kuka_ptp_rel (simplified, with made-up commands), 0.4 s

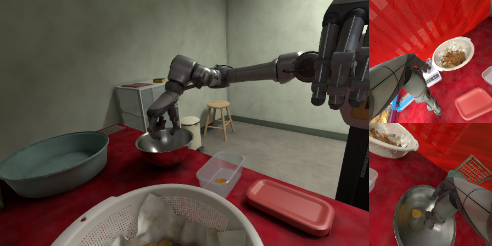R joints -3 83 9 122 63 -71 42, 529 -542 105, 0 0 -100, 99 -17 0, 21, tips 15 25 123, 17 77 124, 7 47 80, -11 43 71. L joints 112 30 -66 88 -103 96 -100, 552 -109 296, 0 0 -100, -100 0 0, 104, tips 9 10 133, 25 -112 135, 6 -113 135, -11 -113 131. Torso joints 538. Camera 897 -68 360, -66 -67 -34, -69 72 -9

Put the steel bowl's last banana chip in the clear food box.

R: PTP_REL {A1 -0.72, A2 -2.45, A3 -2.84, A4 -0.30, A5 -3.85, A6 1.95, A7 -0.01}
R: GRIP(21.2)
L: PTP_REL {A1 0.02, A2 -0.06, A3 -0.02, A4 -0.09, A5 -0.01, A6 0.01, A7 -0.03}
